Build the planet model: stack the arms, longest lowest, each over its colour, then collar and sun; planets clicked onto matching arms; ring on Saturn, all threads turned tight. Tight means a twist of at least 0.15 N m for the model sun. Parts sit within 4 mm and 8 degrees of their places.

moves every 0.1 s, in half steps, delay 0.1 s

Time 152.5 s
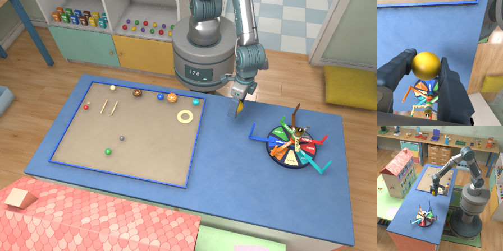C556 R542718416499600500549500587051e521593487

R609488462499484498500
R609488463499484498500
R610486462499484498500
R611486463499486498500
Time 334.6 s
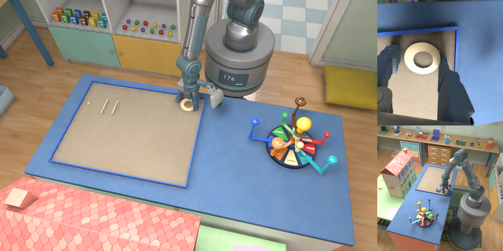C556 R497752440509599494584489447076e514602474

hold
hold
R499504498500500500494
hold
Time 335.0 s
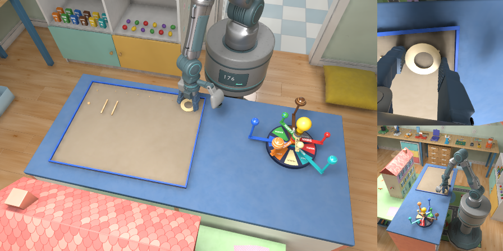C556 R497752440509599494584490447070e514602474

hold
hold
R504478499
R515452497
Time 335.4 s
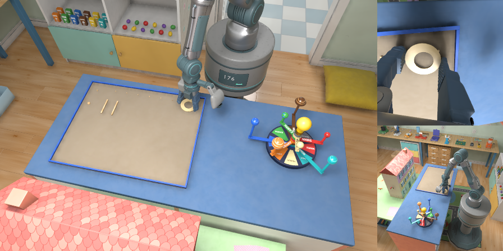C556 R497752440509599494584490447070e514602474

R542434491
R569434485501500497500
R592444479
R602458480499500496500
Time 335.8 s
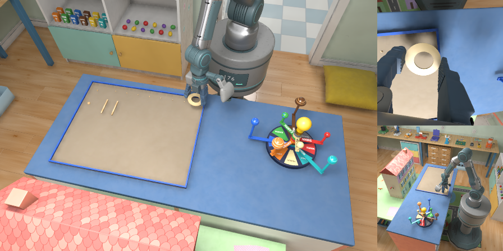C556 R510737438509599494584489446070e528592483

R608468478498500497500
R608468478497500495500
R610468477
R610468476
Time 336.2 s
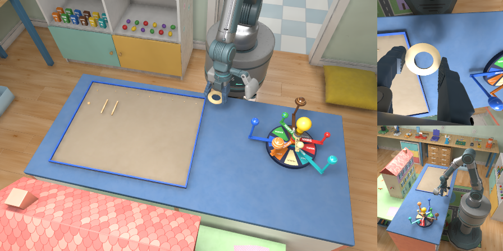C556 R530731434510599493584488446070e538588487

R611468478499500496500
R610468476498500494500
R610468476
R611468477
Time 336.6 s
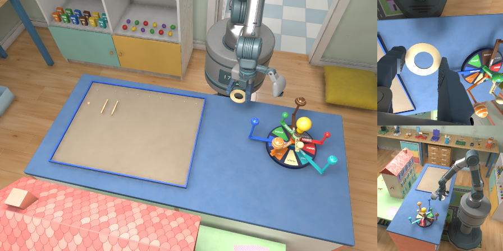C556 R553724430511599492583486446070e548586492

R611466477498498497500
R609466476497498495500
R610468476
R610468476498500494500
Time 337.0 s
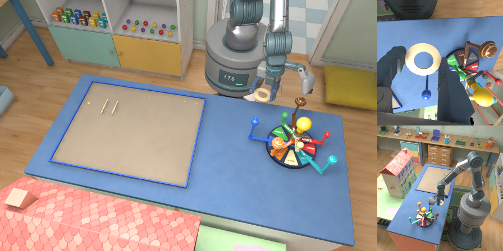C556 R576716425512599491583485447070e556585496

R610468476
R609468476
R605476476498500497500
R595488478
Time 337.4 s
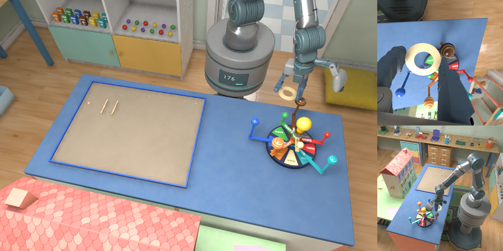C556 R598709421514599490583483447070e562585496

R566508483499500496500
R538522488499500496500
R514520493
R503510498
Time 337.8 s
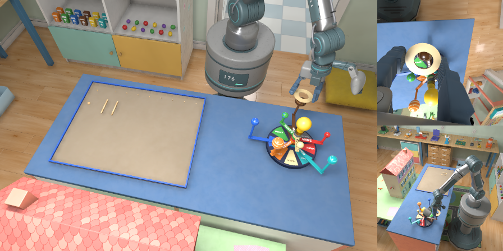C556 R611711419515598489583481447070e568587492

hold
hold
hold
R496506498503500498500
R496508498505500497500
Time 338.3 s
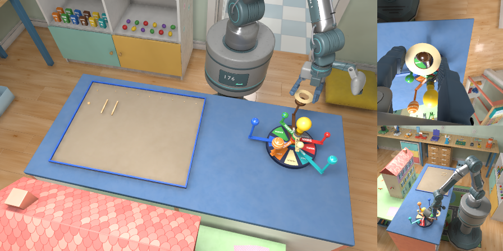C556 R611711419516598489583481447070e568587491

R496510498507500495500
R497510500508500497500
R497510500508500497500
R497512500507500495500
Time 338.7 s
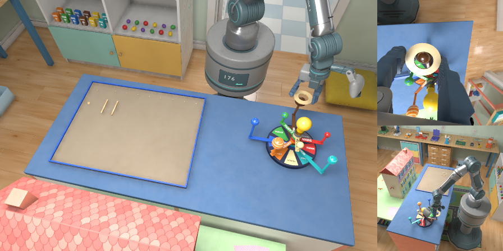C556 R611713419518598494582481446070e568588489

R497514500507500495500
R496518498505500497500
R496522498
R497526500
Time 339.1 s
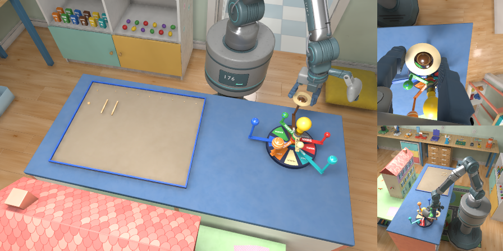C556 R611715419521598497582481446070e569589486

R497522500
R499516498
R497510500
hold
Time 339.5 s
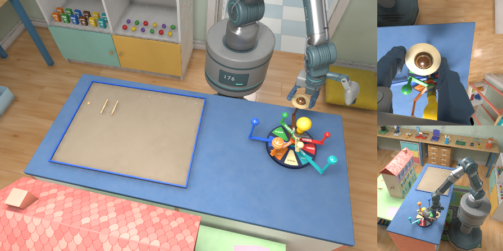C556 R611719419520598497582481445070e569591483

hold
R499502498
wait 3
R496502498500500500510
R496502498500500500509
hold
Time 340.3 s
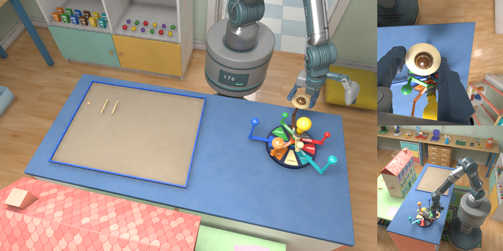C556 R611719419520598497582481445073e569591483

hold
R499502498
R500500497
R503498498
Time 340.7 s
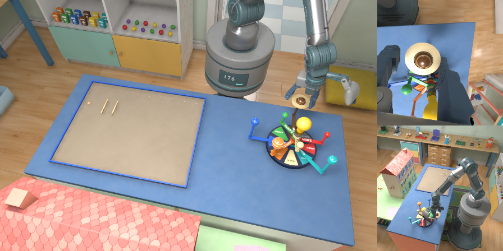C556 R610719419520598497582481445079e569591483

hold
hold
hold
R498482497
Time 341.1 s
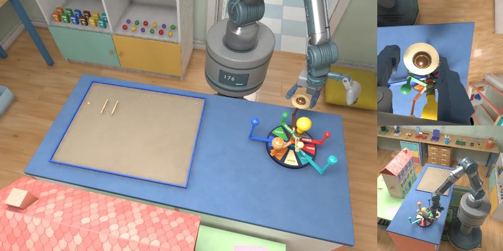C556 R611718418520598497582481446079e570591483

R496462498500500500503
R495440503
R492430510500500500508
R488430518
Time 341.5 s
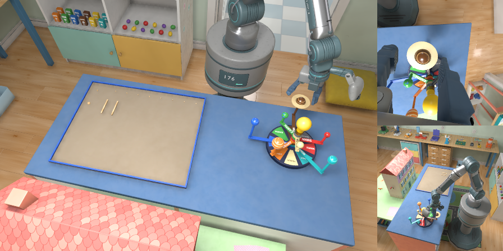C556 R611711419520598497582481446082e568588488

R484440526502500499503
R484456526
R486468522
R491484511
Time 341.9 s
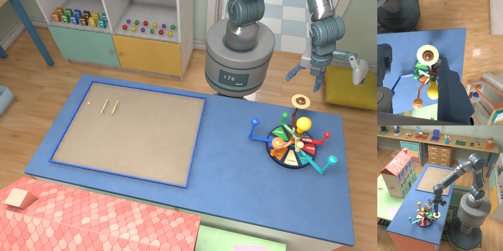C556 R609698423521598497582481445090e563584498

hold
hold
hold
hold
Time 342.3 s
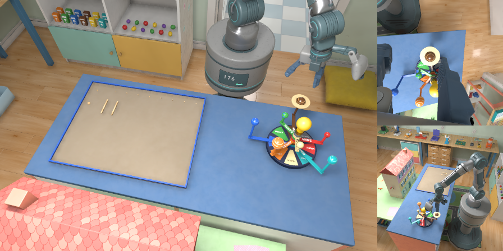C556 R608696425521598497582481445090e562584501

hold
hold
hold
hold
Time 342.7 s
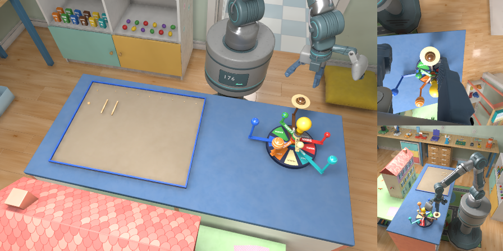C556 R608696425521598498582481445090e562584501

hold
hold
hold
hold
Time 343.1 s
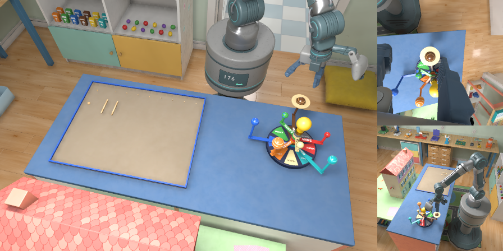C556 R608696425521598498582481445090e562584501

done
